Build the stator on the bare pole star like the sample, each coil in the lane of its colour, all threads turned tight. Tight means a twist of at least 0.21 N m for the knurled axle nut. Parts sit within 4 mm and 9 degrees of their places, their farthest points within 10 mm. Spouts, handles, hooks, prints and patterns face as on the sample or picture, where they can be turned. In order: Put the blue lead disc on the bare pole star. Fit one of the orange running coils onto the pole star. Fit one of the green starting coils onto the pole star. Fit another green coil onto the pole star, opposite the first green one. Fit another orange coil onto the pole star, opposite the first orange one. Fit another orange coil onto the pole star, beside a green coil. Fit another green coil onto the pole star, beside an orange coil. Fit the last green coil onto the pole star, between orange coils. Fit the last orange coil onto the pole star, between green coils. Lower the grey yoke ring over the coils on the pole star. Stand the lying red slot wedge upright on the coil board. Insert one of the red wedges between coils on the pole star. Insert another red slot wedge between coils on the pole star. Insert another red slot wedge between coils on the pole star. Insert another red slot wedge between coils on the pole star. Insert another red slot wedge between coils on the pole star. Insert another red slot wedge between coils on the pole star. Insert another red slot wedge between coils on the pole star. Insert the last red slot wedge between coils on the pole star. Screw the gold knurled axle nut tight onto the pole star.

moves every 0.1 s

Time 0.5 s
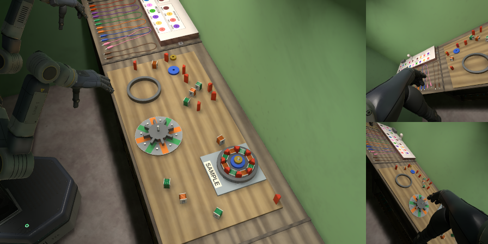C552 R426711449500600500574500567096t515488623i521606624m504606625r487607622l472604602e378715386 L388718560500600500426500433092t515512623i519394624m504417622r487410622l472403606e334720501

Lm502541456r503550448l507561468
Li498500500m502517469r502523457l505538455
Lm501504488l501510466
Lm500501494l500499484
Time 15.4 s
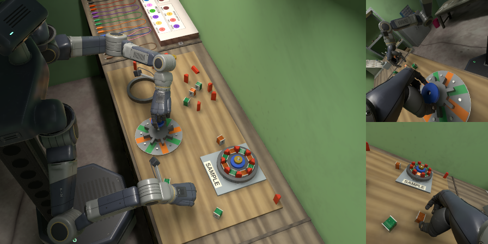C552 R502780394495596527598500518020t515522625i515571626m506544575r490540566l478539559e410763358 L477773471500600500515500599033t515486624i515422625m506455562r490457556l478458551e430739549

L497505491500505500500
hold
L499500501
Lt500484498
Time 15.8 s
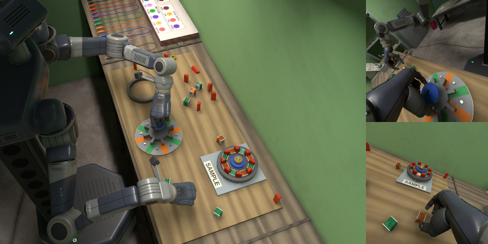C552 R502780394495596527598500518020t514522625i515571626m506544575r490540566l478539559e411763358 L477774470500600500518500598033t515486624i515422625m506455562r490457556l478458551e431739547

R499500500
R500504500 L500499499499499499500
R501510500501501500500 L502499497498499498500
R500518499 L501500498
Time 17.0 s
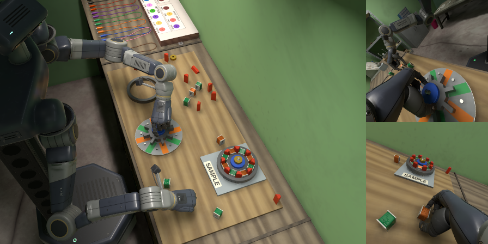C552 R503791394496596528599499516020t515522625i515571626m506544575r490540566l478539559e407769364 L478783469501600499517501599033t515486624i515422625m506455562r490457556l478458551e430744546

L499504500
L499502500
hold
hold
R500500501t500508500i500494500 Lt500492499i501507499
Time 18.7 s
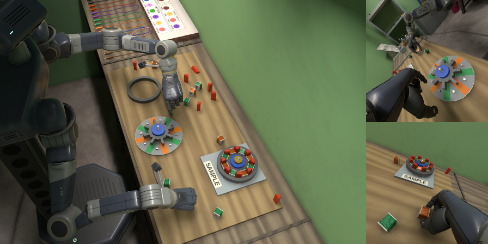C552 R503788395495596528599501515010t515530624i517565625m506544567r491540560l479540554e408768362 L491769491508600500483501599043t515493624i515414625m506457573r490459563l478461557e425738557

R491471525500497500500e510492492 L530497550502472493500r500500502l501500502
R487469538500496500500m500500497r499501497l500500498e514493495 L530500550503471494500r500500502
R484472549500495500500e518494497 L530503550503471494500r500500502
R482478555500494500500e522496500 L530507550504471494500r500500502l500500501
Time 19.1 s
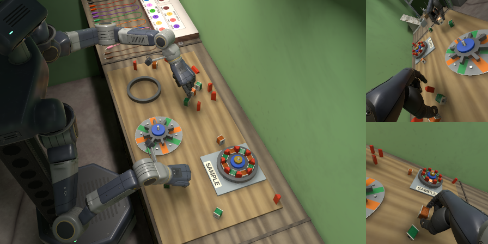C552 R497776413494596527597500522010t515530624i515565625m506544564r490541557l479541552e413764360 L506770513515598510442501582043t515493624i515413625m506457574r490460565l479461559e419737565

R481485558500494500500m500501498r500501499l500501499e525498503 L530510549504473495500
R480494559500494500500e526502508 L530513548504476496500
R480503558500494500500e525506513 L528517544505479496500
R482517551500495500500r500502499e514512517 L520518530504486497500
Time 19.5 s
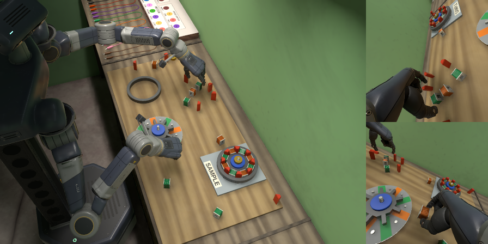C552 R488775439491596526595501531010t515530624i515565625m506545562r490542556l478542551e424765364 L518777534515597521418500557043t515493624i515413625m506457574r490460566l479461559e418737566

R486528541501496500500e502516518 L510516516502493499500
R491529524501497500500 L503509506
R496524508
R498513500 L499500499500500499500
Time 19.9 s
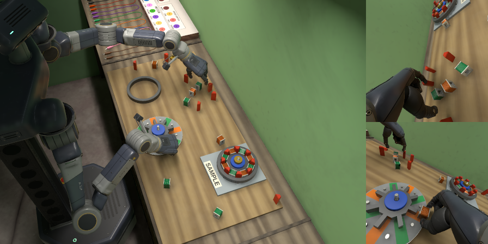C552 R485787448490596526594501534010t515530624i515565625m506545562r490543556l478542551e422771369 L520780537515596523416500554043t515493624i515413625m506457574r490460566l479461559e419738565

L498500499
hold
hold
R499503500504502500500 L499504500t500496500i500505500
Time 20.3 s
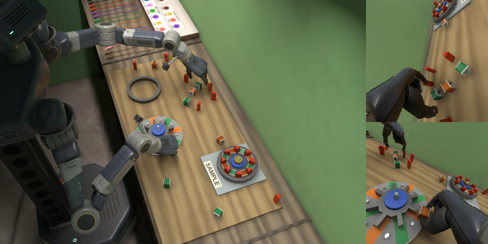C552 R485787448490596527594500534010t515530624i515565625m506545562r490543556l478542551e421772370 L520780537515596523416501554043t515493624i515414625m506457574r490460566l479461559e418738565

R498506500507503500500 L499510500t500488500i500513500
R497504502505502500500 L499518500501500500500i500513500
R496501505 L499522500t500490500i500506500
R496501508 L499520500t500498500i500504500
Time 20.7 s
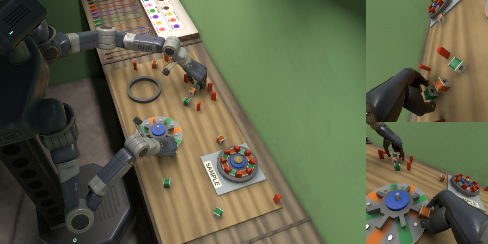C552 R484789449491594533595498531010t515530624i515565625m506545562r490543556l478542551e415774372 L520789537515596523416500554025t515481624i515426625m506457574r490460566l479461559e418742563

R496500510 L500513500500500500500t500498500
R495500512 L499506500t500497500
R495500513 L499501500t500496499i500504499
R494500514 Lt500498500i500501500
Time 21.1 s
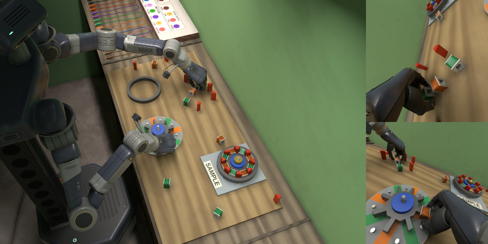C552 R483789453491594532595499531010t512530624i515565625m506545562r490543556l478542551e417776374 L520791536515596523416500554020t515478624i515429625m506457574r490460566l479461559e418743562

R494500514 Lt500495499i500505499r500500499
Lt500501500i500499500r500501500
R498500506 Lt500501500
R499500502 Li500498501
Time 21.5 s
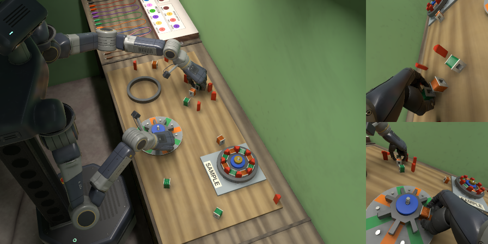C552 R482789456491594532595499531010t513529624i515564625m506545562r490543556l478542551e418776375 L520791537515596523416500554020t515478624i515429625m506457574r490460566l479461559e418743562

R500499500
R500499500 Lr500499500
hold
hold
hold
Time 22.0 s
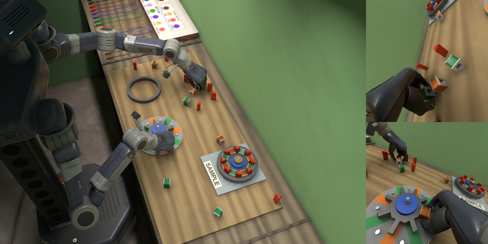C552 R482789455491594533595499531010t514529624i515564625m506545562r490543556l478542551e418776375 L520791537515596523416500554021t515478624i515428626m506457574r490460566l479461559e418743562

Rt502510498i501491498 L499500500t500496500i500505500
R500499500t499500500i500499500 L499500500500501500500
Rt500499500i500501500 Li500506500
R499499499t500498500i500503500 Lt500497501i500506500
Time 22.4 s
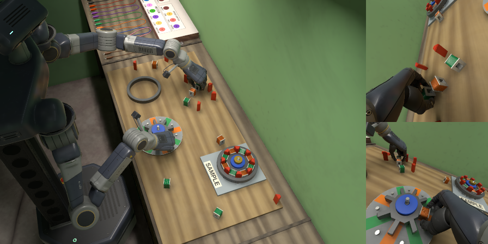C552 R482789456491594533595499531013t513527625i515566625m506545562r490543556l478542551e418776375 L520791537515596523416500554014t515474624i515434626m506457574r490460566l479461559e418743562

R499498499t500497500i500504500 Lt500497501i500506500
R500495498 Lt500499500i500502499
R501487495i500501500m500500501r500499501l500500501 Lt501493498i501507498r500500499
R504480489500501500500t501499500m500499505r500498504 Lt501486496i502514496m500500497r500500497l501500498
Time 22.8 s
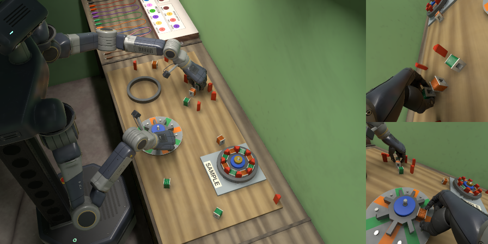C552 R483785454491594533595498531017t513524625i515569626m506545563r490543556l478542552e419775374 L520791537515596523416500554012t515473624i516436625m506457574r490460566l479461559e418743562

R513477474500504500500m500498507l501498505e511487486 L499496500t502481494i503519494
R522478459500509500500t501500500m500498508r500498506l500499503e507484482 L499489499m500500497r500500497l501500497
R529487451499514500500t501500500m500500505r500500504l501497504 L497475498t501481494i503519493m500500497r500500497
R533496448499517500500m500501504r500500504l501498503 L493466495500501500500m500500497r500500497l501500497
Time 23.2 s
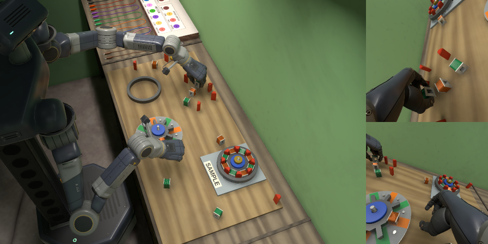C552 R495778435496594533599499515017t514524625i515569626m506543571r490541562l479539556e421770368 L520784536515596523416500555011t515472624i516437626m506457570r490460562l479461556e418741563

R534500448498519500500m500500502r500500502l501499503 L481469484500508500500m500500497r500500497e495489510
R534501448498521500500m500500502r500500502 L467478473500516501500e488496512
R533501448498522500500m500500502r500500502 L459489467500521501500m500500497r500499497l500500498e484505511
R533501448498523500500l500500501 L456497464499525500500e484511508
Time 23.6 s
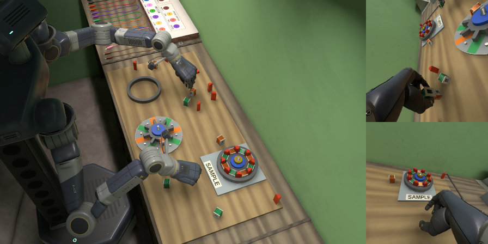C552 R511779412506595531598500483017t515524625i515569626m507543574r490541565l479539558e421768366 L506776524520596519433500574011t515472624i516437626m506457566r491459559l479461553e413740568

R534501449498522500500r500499501 L456501463499529500500e486511505
R534501449498521500500 L456501463500531501500t502481494m500499498r499499498l500499499e490510502
R534501449498520501500 L455501462500532501500e494509500
R532501451498517501500 L455501462499532500500e497507498
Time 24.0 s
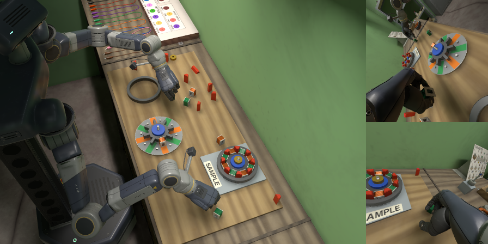C552 R527779389513596526588501453017t515524625i515569626m507543574r490540566l479538559e428763363 L487776507527596508474500596011t515472624i516437626m506456564r490459557l479460552e408744570

R525500463498512500500 L456501463499532501500m500499498r500499499l500499499
R516499476499507499500 L456501463500532501500
R507499489 L456500463500530500500
L456502464499528500500e508503492
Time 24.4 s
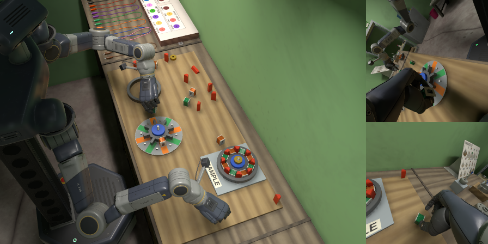C552 R533779379515596524584500445017t515524625i515569626m507543574r490540566l479538559e432760362 L470777492528596497515499599011t515472624i516437626m506455562r490458556l478459551e408747568

L460510467499524501500e507505492
L467519472500520501500
L480523483500512501500
L492521495
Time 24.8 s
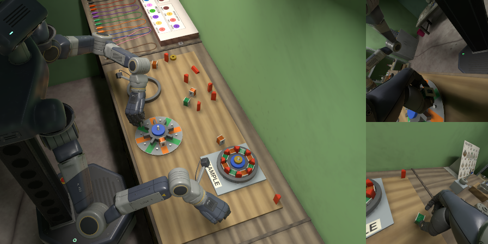C552 R533780379515596523584500445017t515524625i515569626m507543574r490540566l479538559e432760362 L457784479525596489543500590011t515472624i516437626m506455562r490458556l478459551e410751564

L498512500499500500500
L499503501
Lt503481495r500499500l500499500
hold
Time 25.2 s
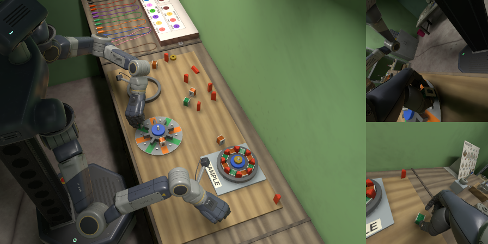C552 R533779380515596523584500446017t515524625i515569626m507543574r490540566l479538559e432760362 L456787479524596488543500590012t516472624i516437626m506455562r490457556l478458551e409753564

R499500500t500498500i500502500 L499500500
R498504501500501500500 L500504499498499497500
R497510501i500502500e497502501 L502507498496499495500
R497518501 L503504498
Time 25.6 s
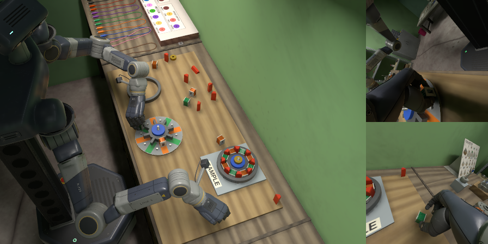C552 R533783379516596523583500445020t514522625i515571626m507543574r490540566l479538559e431761362 L457789478528595485542502591011t516472624i516437626m506455562r490457556l478458551e407755563

R498523500 L505502498499500499500
R499520501 L507501497
R499514501 L509501496
L510501495
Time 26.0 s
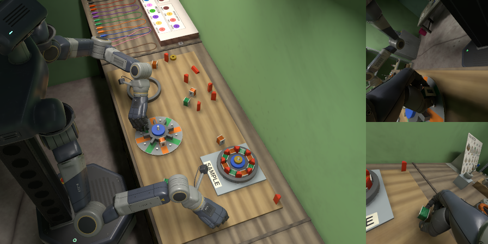C552 R533791380515596523583500445020t514522625i515571626m507543574r490540566l479538559e428765365 L460789477529595484542502591011t516472624i516437625m506455562r490457556l478458551e409755562

R499501500 L511501495
L512501495
L512501495
L508501497
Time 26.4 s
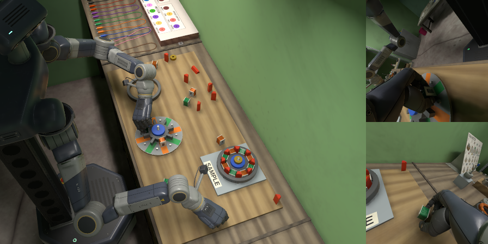C552 R533791380516596523583500445020t514522625i515571626m507543574r490540566l479538559e428765365 L465789475528595485543502590011t518472624i516437625m506455562r490457556l478458551e413754559

hold
L500501501
L499501501
L499500501
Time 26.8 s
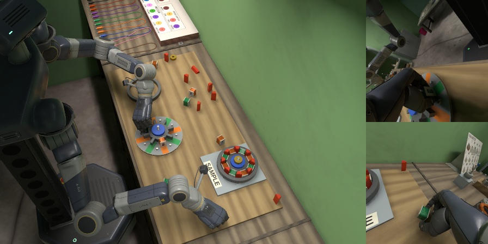C552 R533791379515596523583500445020t514522625i515571626m507543574r490540566l479538559e428765365 L465789475529595485542502591011t517472624i516437625m506455562r490457556l478458551e413754559

L499500501
Lt500481494
hold
Rt501506500i500495500 Lt500486496i502514496
R499500501499501501500t501507500i500494500 Lt500495499i500505499
Rt500507500i500494500 L499500501t500501500i500499500
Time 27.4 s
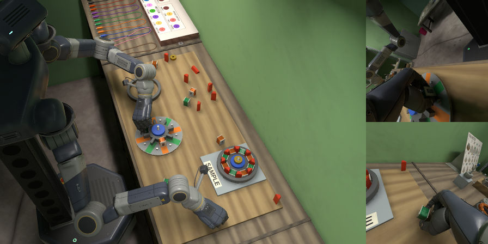C552 R533791379515596523583500444014t515527625i515568626m507543574r490540566l479538559e429765365 L464789475529594485542502591012t517472624i516436626m506455562r490457556l478458551e412754560

Rt500506500i500494500 L498500501t500502500i500498500
R499499501t500504499i500495499l500501500 Lt500504500i500498500
Rt501511497i502489497m500500498r500501498l500501499 L498498501t500504500i500497500e501497502
Rt502517494i503482494m500500497r500500497l501500497 L497495501t500502500e502495503
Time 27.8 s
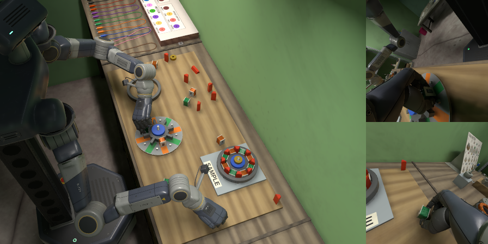C552 R533791380515596522583500444011t515528625i515566626m507543574r490540566l479539559e429765365 L464789475529595485542502591016t517475624i516434626m506455562r490457556l478458551e412753560

Rt502519494i503482494m500500497l501500497 L495488502m500501503r500501502l500501502
R499498501t502520493i503480493m500500497r500500497 L495481506500499500500t499499500m500502507r500503504
R499494501m500500497r500500497l501500498 L505476518501493502500i499499499m500501508r500502506l501502505
R498490504m500500497l500500498 L517476530502485506500m500501507r500501504l500501504
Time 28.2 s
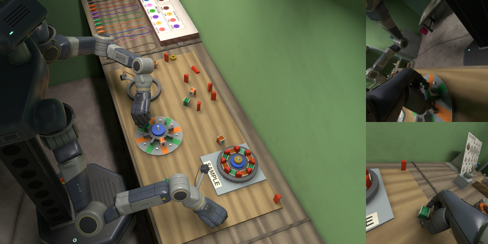C552 R533791380515596522583500444009t515530624i516565626m507543570r490540562l479539556e429764365 L464781479528595486538502592019t516476624i516429626m506457568r490460560l478459554e412750563

R492486517500494500500m500500497r500500497l500500498e500496496 L531485538503477509500m500500504l500500503e503482510
R486484533500486500500e497497496 L539495539503471512500r500500502l500500502e506483506
R481486545500477500500m500500497r500501497l500501498e496499498 L541499537502468514500m500500502r500500502e507487502
R477490552500470500500e496499498 L539500535500467514500r500500502e507489500
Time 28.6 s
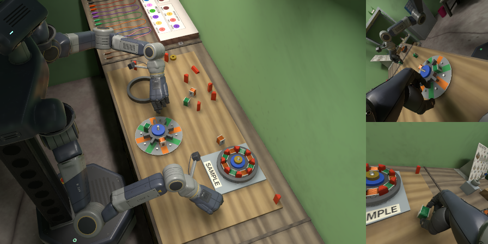C552 R527785393510596525593500462009t515530624i516565626m507543567r491540559l479539553e428764364 L480778496513599499497502600017t516476624i515430625m506457573r490460563l478460557e414743566

R477491554500466500500m500500497e500497497 L537501535498467513500r500500502l501500501e506491500
R477492554501463500500m500501498r499501499l500501499e506494497 L537501535497467512500m500499501r500500502e507492499
R478492554501462501500 L538501537495466512500l500500501e508492497
R479493553500462501500 L538501538493467512500l500501501e509492495
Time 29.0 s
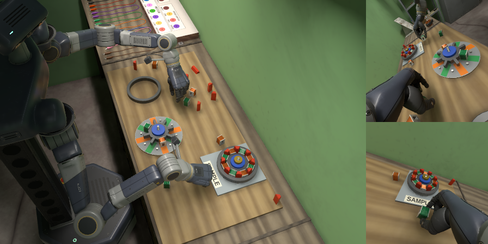C552 R517782417495596526599501516010t515530624i516565626m507544564r490541557l478541552e430761362 L496778512493600495447501585018t516476624i515430625m507457574r490460566l479460559e417739565

R479494553500462500500t502519494m500501499r500501499l500501499 L539502540492469510500e512492492
R478494554501462500500 L539502539492471508500e514492489
R477493555501463500500 L530502531494479505500e513493489
R477495556501465500500 L519501520497488502500
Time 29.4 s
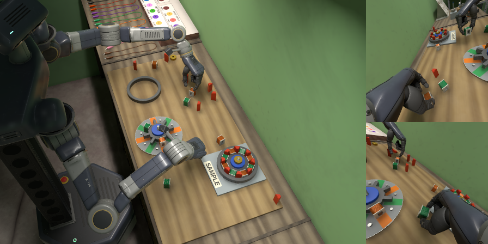C552 R507779440481596519574501568010t515530624i516565626m507545563r490542556l478542551e442756365 L512779527485596478417500556018t516476624i515430625m507456574r490460566l478461559e423736561

R477503554501469501500 L508500509499495500500
R480512547501474501500 L501499503
R487519529500485500500
R494521510
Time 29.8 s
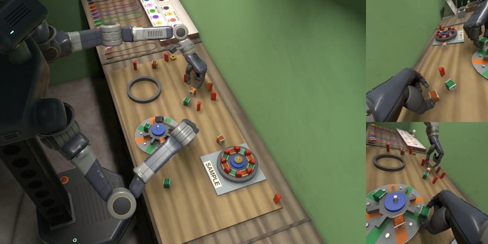C552 R498784460475596511543501590010t515530624i516565626m507545563r490542556l478542551e452757375 L515780530486596476415500552018t516476624i515430625m507456574r490460566l478461559e424735560

R498513501501500500500 L498499499500500500500
R499504499501500500500
hold
L499500500
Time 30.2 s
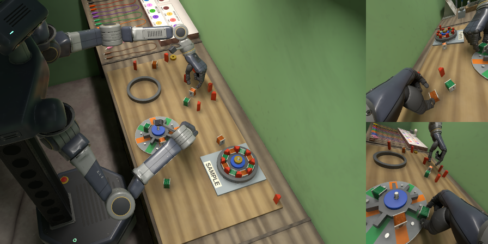C552 R498788460475596511543501590010t515530624i516565626m507545563r490542556l478542551e450759375 L515779530486596477415500552018t516476624i515430625m507456574r490460566l478461559e424735560

L499501500t500502500i500498500
R499501499502500501500 L499504500
R499503499504500502500 L499510500
R497503500503501502500e498502499 L499518499
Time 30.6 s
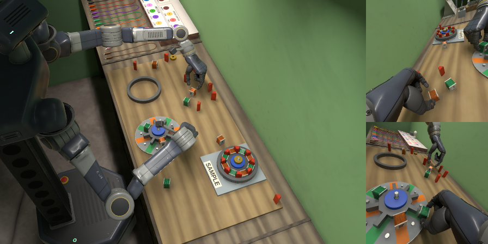C552 R498789460473595514543499590010t515530624i516565626m507545563r490542556l478542551e449760375 L515782530486596477415500552020t515478624i515428625m507456574r490460566l478461559e424736559

R494501502 L498524499
R491500503 L498521500
R490500505 L499513500
R488500506 L499506500
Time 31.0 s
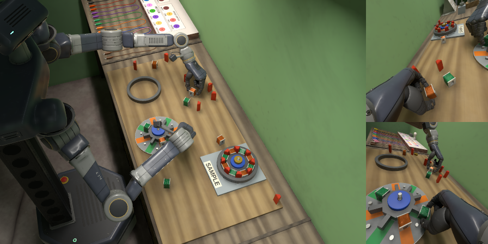C552 R495789461472595515543498590010t515530624i516565626m507545563r490542556l478542551e448761375 L515791530485596476415500552021t515478624i515428625m507456574r490460566l478461559e424740557

R486500506
R485500507
R486500507 L498499501
R490500505
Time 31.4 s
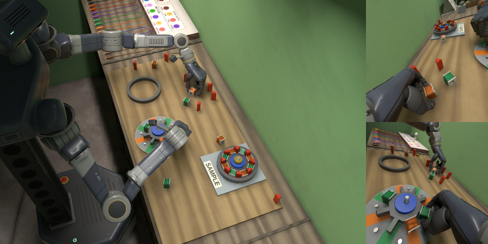C552 R491789463473595515544498590010t513530624i515565625m507545563r490542556l478542551e446762375 L515791530486596477415500552021t515478624i515428625m507456574r490460566l478461559e424740557

Rt505519494r500501500
R498499502
R499499501
R499499501
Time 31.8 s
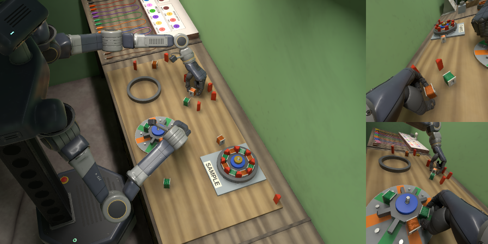C552 R491789463472595515544498590010t514529624i515565625m507545563r490543556l478542551e446762375 L515791530486596477415500552021t515478624i515428625m507456574r490460566l478461559e424740557

hold
hold
R499499501t503515496i502485496 L498499500t500495500i500503500
R499498501t501505499i500495499 L498499500500499500500i500504500
Rt500499500i500501500 Lt500495500
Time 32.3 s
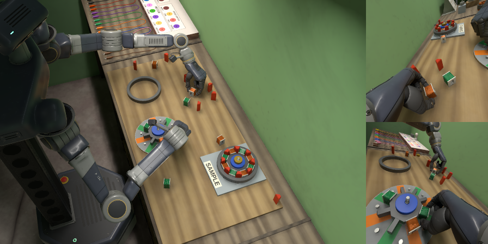C552 R491789463472595515543498590011t515529624i515565626m507545563r490543556l478542551e447762375 L515791530486596477415500552018t516475624i515430625m507456574r490460566l478461559e424740557

Rt500498500i500502500 Lt500496500i500504500
R500498500t500497500i500503500 Lt500496500
R501495499i500503500 Lt500496500i500504500
R504489498t500498500 Lt500497499i500503499
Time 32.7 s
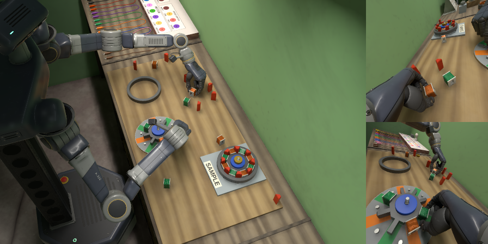C552 R491788463472595515543498590016t514525625i515568626m507545563r490543556l478542551e447762375 L515791530486596476414500551012t516471625i515433625m507456574r490460566l478461559e424740557

R508483497m500499503r500499502l500499501 Lt500490497i501510497m500500497r500500498l500500498
R520478496498503497500t501499500m500499506r500500504l501497503 Lt501483494i502516495r500500497l501500497
R533476496496507493500r500499504l500499504e522476500 L498499500t501482494i502517495m500500497
R542484498492513488500m499500506r500497504l500499503 L498496500i503517495m500500497r500500497l501499497
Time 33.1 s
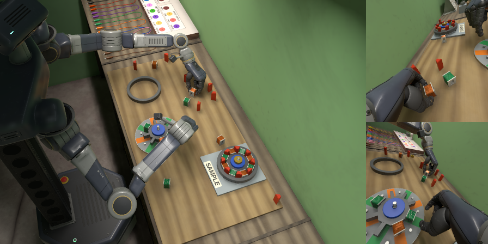C552 R501779461478597514548499588017t515524625i515569626m507544568r490542560l478540554e454755375 L515791530486596476414500552010t515469624i515434625m507456571r490460563l479461557e424740557

R546495501489518484500m500500502r500498504l500501504 L498490500m500500497r500500497
R547501503486520483500m500500502r500499505l501499504 L497477498m500500497l500499498
R547502504485521483500m500500502l501499504 L494468496500499500500m500500497r500500497l500500498e497486511
R543502504486518485500 L484472489500494500500
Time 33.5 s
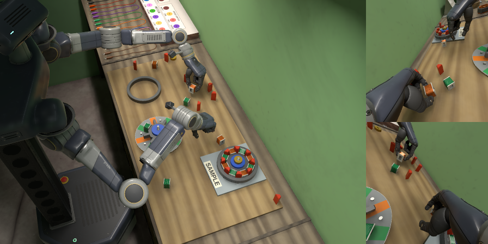C552 R523778462503600496571500570017t515524624i515569626m507544571r490540565l479539558e463746380 L514783529486596476414500551010t515469624i516434625m507456568r490460560l479460554e422737561

R538502503487515489500m500500502 L474482481500489500500m500500497r500499497l500499498
R532501502489513491500m500500502e519484525 L468489475500486500500
R525501501492509493500 L464494470500482500500m500500497l500499498
R518501501495505496500 L460497466499478500500t502484495m500499498r499499499l500499499
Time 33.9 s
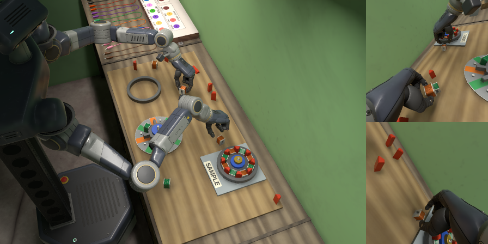C552 R539779462514597479583500556017t515524624i515569626m507544573r490540566l479539559e471740390 L501778519492596475405500531010t515469624i516434625m507456564r491459557l479459552e410740571

R508501500498503498500m500500501 L456498463499475500500e478521504
L455498462499473501500e487524495
R499500499 L456498462499473501500r500499499
L457501463500475500500
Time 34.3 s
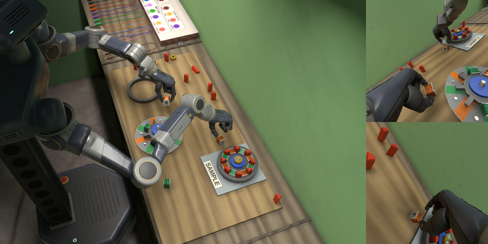C552 R541779462515596477585500553017t515524624i515569626m507544574r490540566l479539559e472739392 L482777502502596472400500492010t516469624i516434625m507455563r490458557l478458551e403749571

L461511467500478500500
L468519473500482501500e509519480
L481522484500490501500e503513488
L493520495
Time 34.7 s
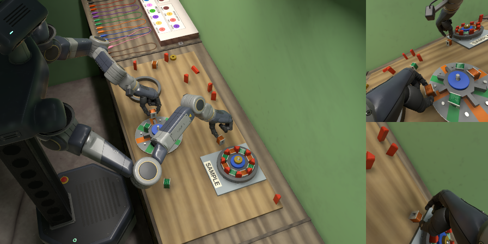C552 R541779462515596477584500553017t515524624i515569626m507544574r490540566l479539559e472739392 L469784491510596474406500466010t516469624i516434625m507455563r490457556l478458551e405757563

L499512500
hold
hold
R499500500 L499500500
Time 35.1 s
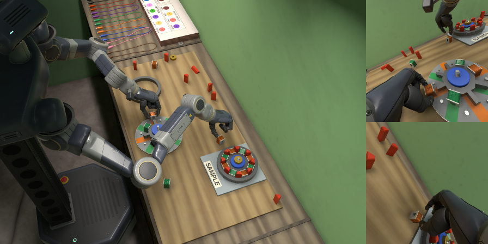C552 R541779462515596477584500553017t515524624i515569626m507544574r490540566l479539559e472739392 L469787491509596474406500466010t516469624i516434625m507455563r490457556l478458551e404758563

R499504500t500498500i500502500 L498503500498498498500
R498510500 L498505499496497497500
R498518500 L499504496497498498500
R499524499 L501502494
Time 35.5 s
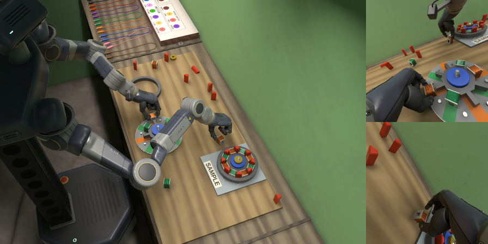C552 R541784462515596477585500553020t515523624i515571626m507544574r490540566l479539559e471742392 L469789490513595471407501463010t516469624i516434625m507455563r490457556l478458551e401761562

R499521499 L502501491
R499513499 L502501490
R498506499 L503500489
R499501500 L503500487499500500500
